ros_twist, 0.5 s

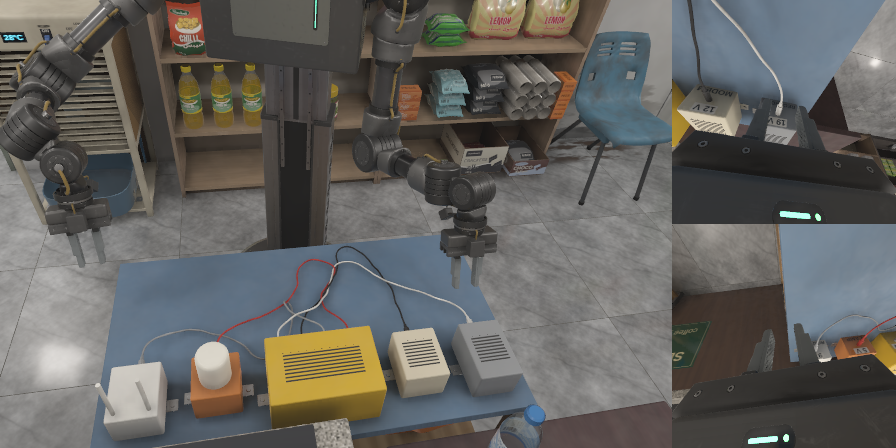R 558 -316 138, 34 16 -93, -43 91 0, 28. L 447 475 100, 38 12 -92, -30 95 0, 34. Base. Camera 1202 229 937, -73 -5 -69, -12 99 6

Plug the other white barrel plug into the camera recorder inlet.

right_twist: {linear: {x: 0.000, y: 0.000, z: 0.000}, angular: {x: 0.00, y: 0.00, z: 0.00}}
right_gripper: {position: 0.029}
left_twist: {linear: {x: -0.049, y: -0.016, z: 0.038}, angular: {x: 0.02, y: -0.05, z: 0.00}}
left_gripper: {position: 0.034}
cmd_vel: {linear: {x: 0.000, y: 0.000}, angular: {z: 0.000}}
